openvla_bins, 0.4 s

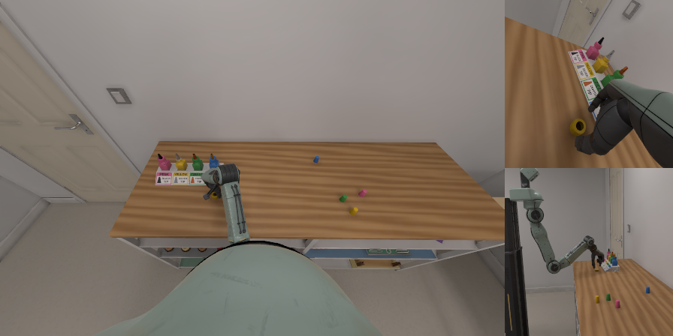R -189 110 826, 0 64 77, -70 -55 46, 39, tips 20 16 148, 19 96 150, 8 52 89, -13 49 80. Base. Head 5 50. Camera 758, 0 -64 -77

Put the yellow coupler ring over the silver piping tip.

128 131 129 128 128 127 86 128 128 128 128 128 128 128 128 128 128 128 128 128 128 128 128 128
